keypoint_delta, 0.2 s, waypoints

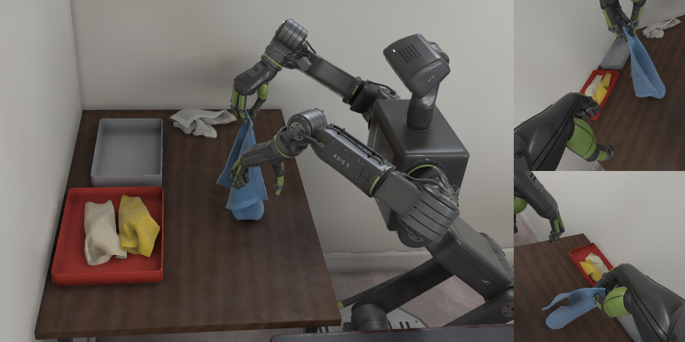R 29 810 1436, -1 100 0, -89 -1 -46, 0, tips 17 48 121, 23 60 125, 4 57 124, -13 54 122, -28 55 109. L 56 863 1217, 1 100 1, 88 0 -48, 66, tips 15 -6 125, 21 -87 126, 4 -87 125, -13 -88 122, -28 -90 109. Base. Camera 1935, 3 56 83, 100 -6 0

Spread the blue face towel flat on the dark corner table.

R500500500t503523487i498482493m500493497r500501500l500500500 L500500500504500498496500502t500500500i500500500m500500500r500500500l500500500 B500500500
